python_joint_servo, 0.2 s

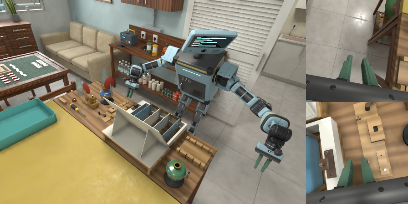R joints 63 55 -29 115 -124 89 38, 535 -333 132, 45 8 -89, 3 -100 -8, 19. L joints 88 66 -37 58 -107 80 -16, 577 662 191, 46 1 -89, 0 -100 0, 22. Torso joints 418. Base. Camera 1344 508 942, -65 -47 -59, -63 78 7
right.servo_j([1.100, 0.957, -0.507, 2.012, -2.163, 1.556, 0.657])
right.gripper.move(0.019)
left.servo_j([1.531, 1.158, -0.653, 1.017, -1.865, 1.397, -0.280])
left.gripper.move(0.022)
torso.move(0.418)
base.move(0.000, 0.000, 0.000)

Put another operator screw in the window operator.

right.servo_j([0.905, 1.104, -0.432, 2.064, -2.170, 1.374, 0.629])
left.servo_j([1.531, 1.158, -0.653, 1.018, -1.866, 1.398, -0.278])
